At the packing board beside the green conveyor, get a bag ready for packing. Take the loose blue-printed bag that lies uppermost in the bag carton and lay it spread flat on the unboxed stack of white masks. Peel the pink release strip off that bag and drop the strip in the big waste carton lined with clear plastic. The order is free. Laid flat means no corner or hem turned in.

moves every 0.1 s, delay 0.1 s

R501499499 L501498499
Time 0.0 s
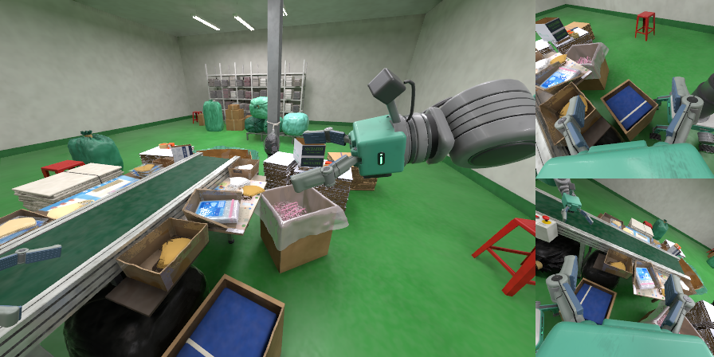C526 R512525316410528532527478594116e641501272 L406571295581539545551492415116e340547189 E487526

E495510
E482535
E466565
E456584
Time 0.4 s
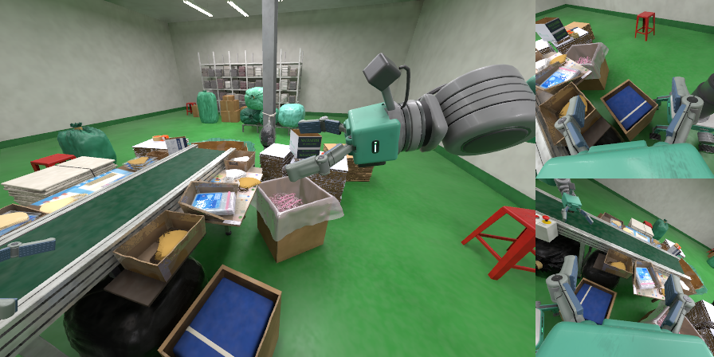C533 R506522317408528527521478595116e638498282 L401568290578539549556491418116e343544180 E484533

E458581
E471556
hold
hold
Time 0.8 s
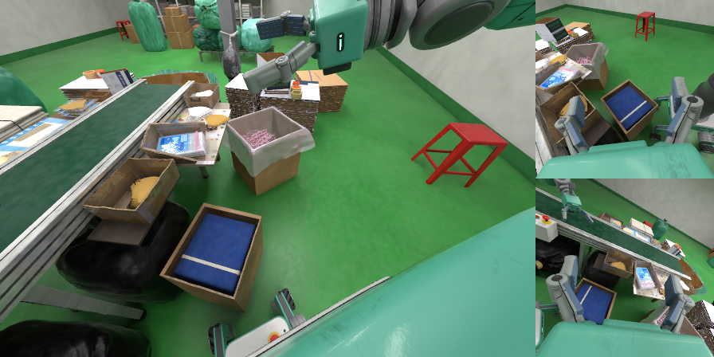C549 R492515320405528513507478597116e628491304 L393561278570539560568491427116e351538161 E475549

hold
hold
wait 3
B498495507
B493487520
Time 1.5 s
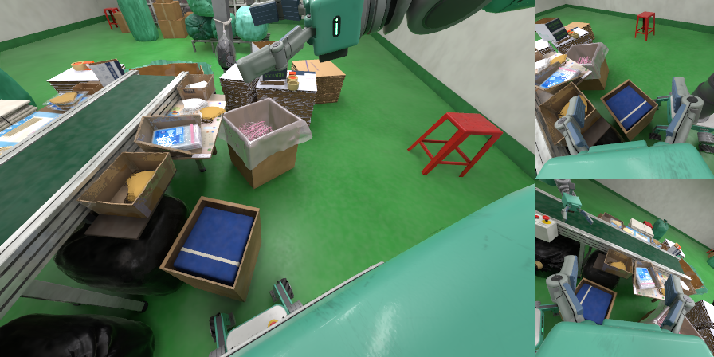C550 R492515321405528512506478597116e628491306 L392561277569539561568491428116e352537159 E475550

B488476534
B484466547
B481458559
B479453567
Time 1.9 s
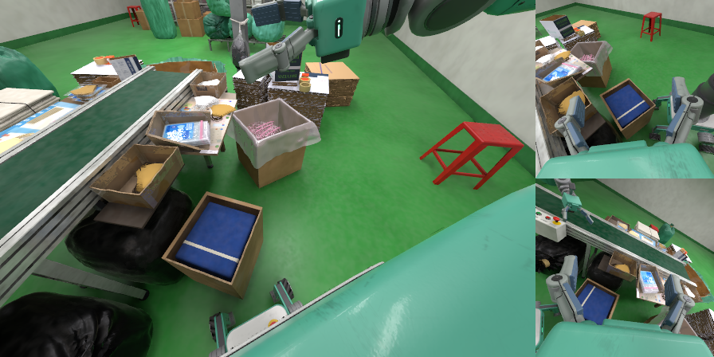C550 R493515321405529512506478597116e631492309 L394561278569539561568491428116e357537158 E475550

B478450571
B478451572
B479453570
B480457564
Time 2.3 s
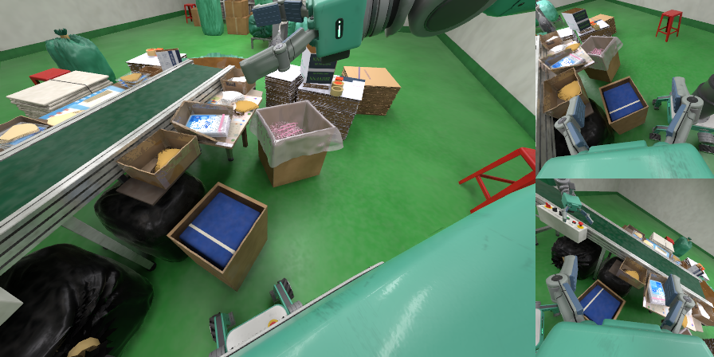C550 R492515321405528512506478597116e628491309 L393560278569539561569492428116e355537156 E475550

B482462556
B486470544
B491480530
B496491515
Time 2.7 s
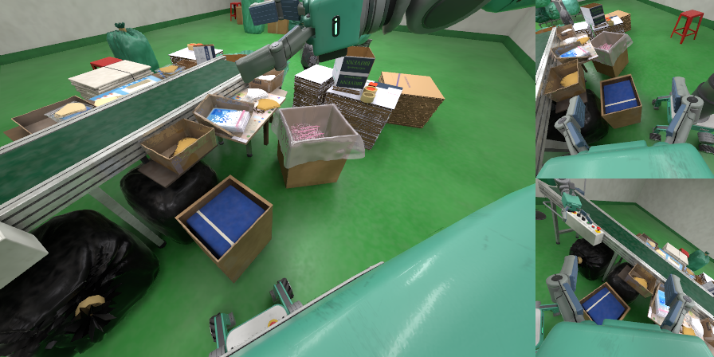C550 R492515321405528512506478597116e626490307 L392560277569539561569492428116e351538158 E475550

B499496505
B501494504
B503488508
B504481512
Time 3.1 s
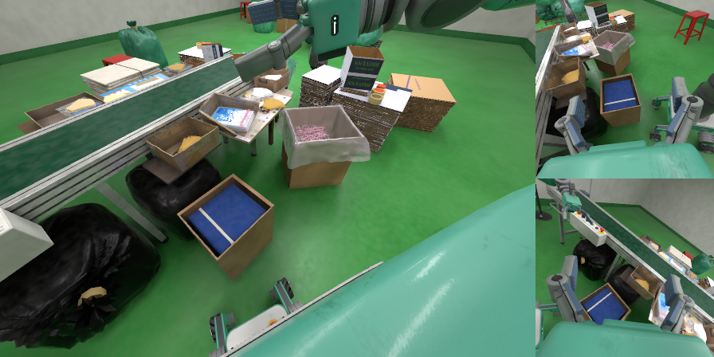C550 R491515321405529512506478597116e628490307 L392561277569539561569491428116e353538160 E475550

B505474516
B506468520
B508463524
B509458527
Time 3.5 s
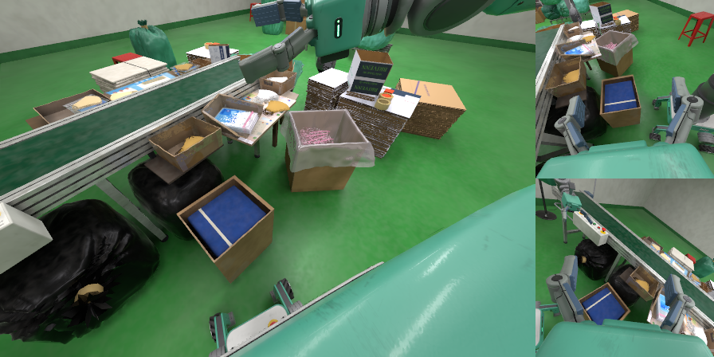C550 R493515321405528512506478597116e631492309 L394561278569539561569491428116e355537161 E475550

B510455531
B511451534
B512447536
B513442539
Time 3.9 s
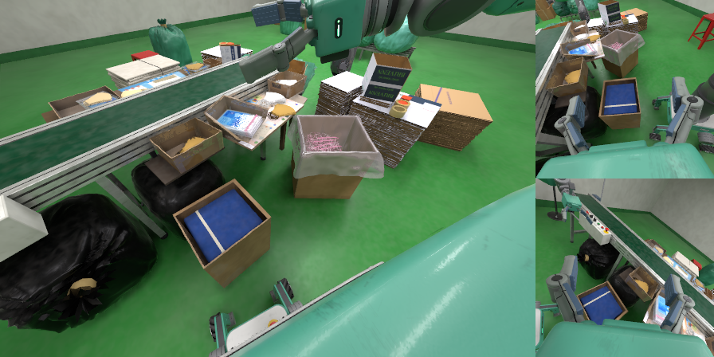C550 R492515321405528512506478597116e630491310 L393561278569539561569491428116e355537160 E475550

B515438542
B515435544
B516433545
B516431546
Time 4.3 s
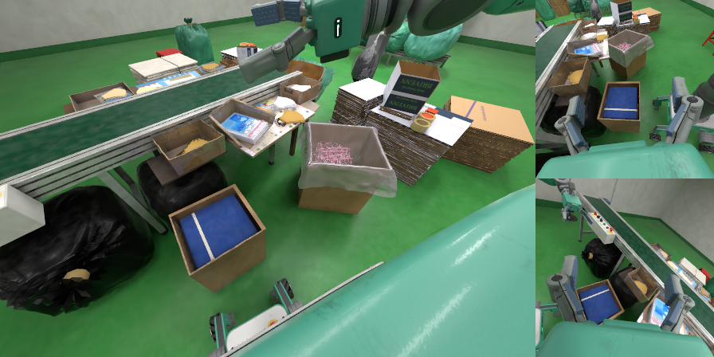C550 R492515321405528512506478597116e630491310 L393561278569539561569491428116e356537160 E475550

B517430548
B517429549
B517428549
B517428548
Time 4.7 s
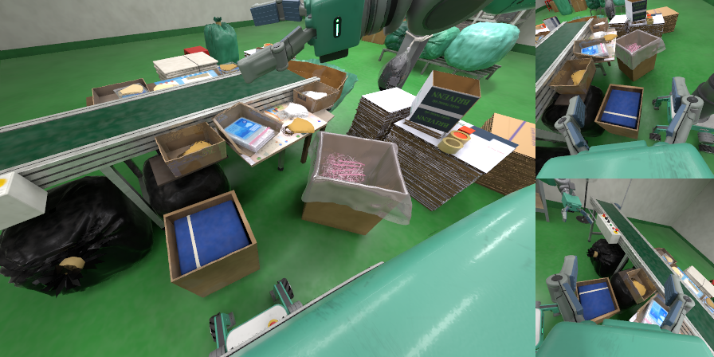C550 R492515321405528512506478597116e629491310 L393561278569539561569492428116e356537160 E475550

B517429548
B517430547
B516431547
B516433545
